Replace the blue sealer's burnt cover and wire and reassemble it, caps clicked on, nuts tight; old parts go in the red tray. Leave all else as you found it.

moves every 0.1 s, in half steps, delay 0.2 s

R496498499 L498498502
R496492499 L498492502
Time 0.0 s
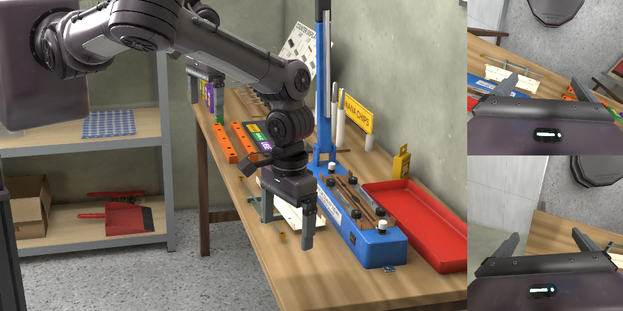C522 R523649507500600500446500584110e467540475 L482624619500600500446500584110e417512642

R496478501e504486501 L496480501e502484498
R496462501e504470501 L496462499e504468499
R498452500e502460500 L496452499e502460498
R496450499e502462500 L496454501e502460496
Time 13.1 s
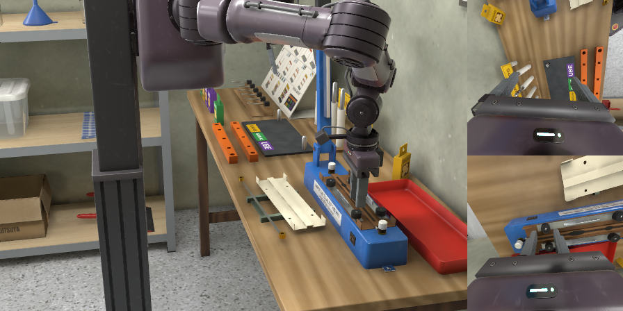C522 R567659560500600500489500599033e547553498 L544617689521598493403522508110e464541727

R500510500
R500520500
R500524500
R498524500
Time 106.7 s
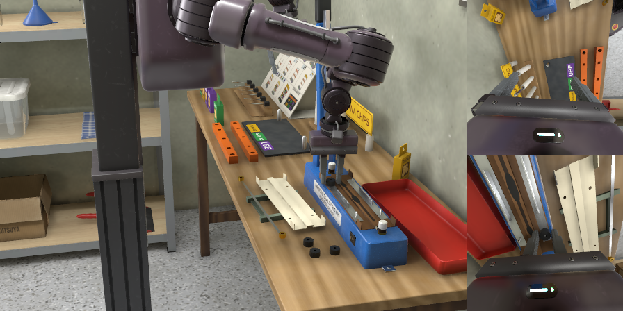C522 R559666602500600501402500520027e558571533 L544617689521598493403522508110e464542727

R498498498500616500500
R498498498500608500473e494518497
R499500496500568500500
hold
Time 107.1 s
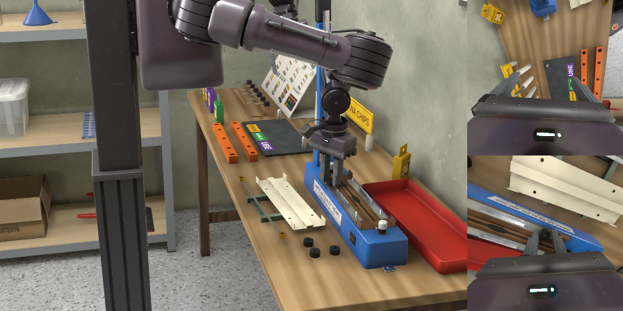C522 R559666602500600500458500591027e557573532 L544617689521598493403522508110e464541727

hold
R498498500500500500500
hold
R498498498500492500500
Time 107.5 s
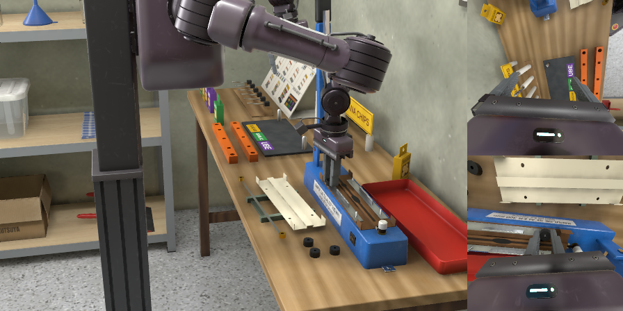C522 R559667602500600500462500593021e557574532 L544617689521598493403522508110e464541727

R498498498500450500500
R498498498500406500500
R498498498500386500500e509472507
R498498498500382500500
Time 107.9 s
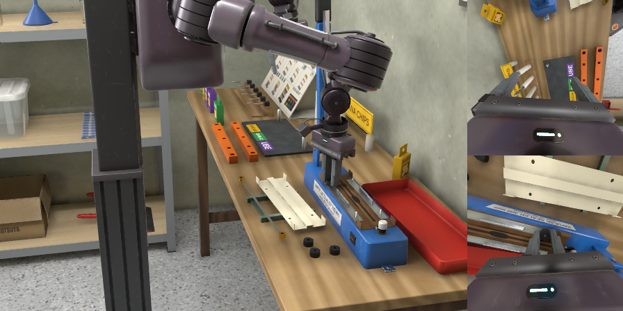C522 R559667602500600500431500572021e557572532 L544617689521598493403522508110e464541727

R498498498500384500500e509470511
R498498498500384500500
R498498498500382500500e508466517
R498498498500382500500
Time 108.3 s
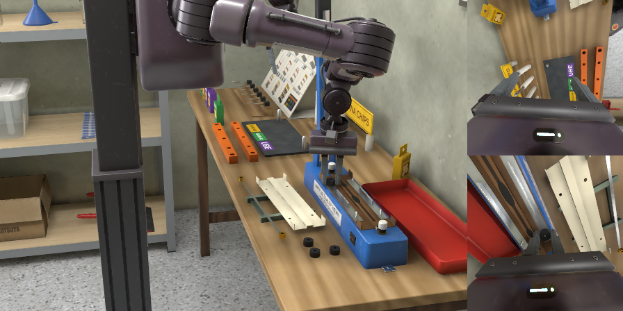C522 R559667602500600500400500491021e559566535 L544617689521598493403522508110e464542727

R498498498500382500500
R498498498500382500500e505464523
R498498498500384500500
R498498498500384500500
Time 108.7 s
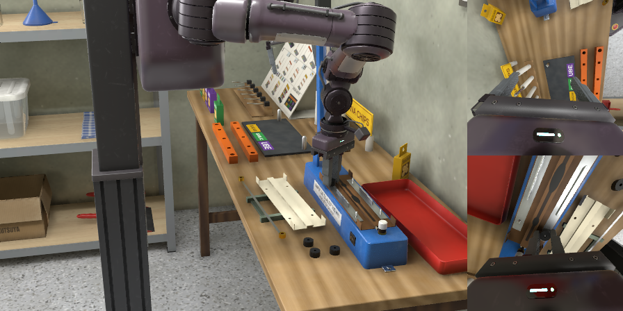C522 R559667602499600500445500416021e561558539 L544617689521598493403522508110e464542727

R498498498500382500500
R498498498500382500500
R498498498500384500500e500484516
R498498498500384500500e502498502
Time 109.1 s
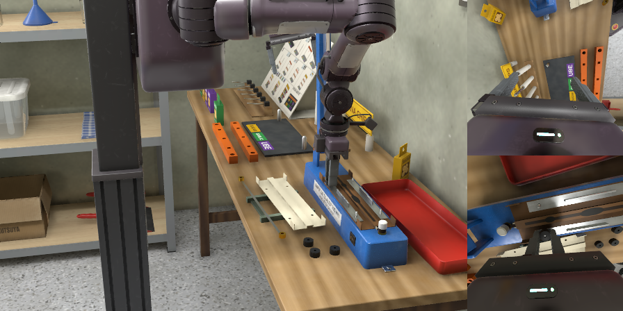C522 R559666602499600499532500405021e561551544 L544617689521598493403522508110e464542727

R498498498500382500500e502502500
R499498496500382500500e499498508
R499498496500384500500e499498506
R499498496500384500500e499496508
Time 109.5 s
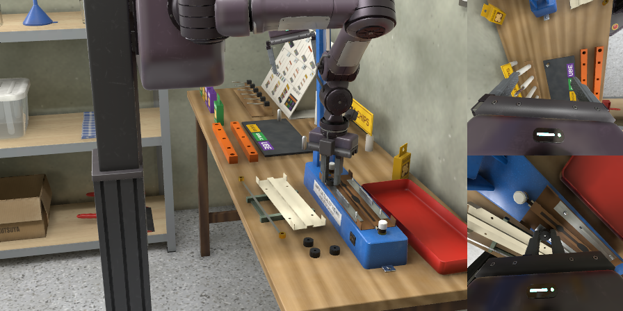C522 R559666602500600499594500465021e561550544 L544617689521598493403522508110e464542727

R498498498500382500500e502496502
R498498498500382500500e500500500 Le504492501
R498498498500384500500e499496508
R498498498500392500510
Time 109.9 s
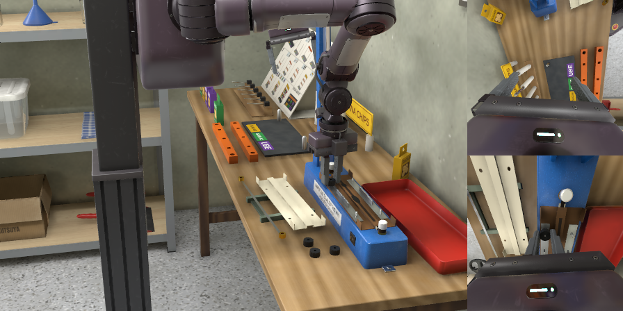C522 R559666602501600499586500552021e561549545 L544617689521597493403522508110e465541727

R498498498500432500506
R498498498500476500500
hold
hold
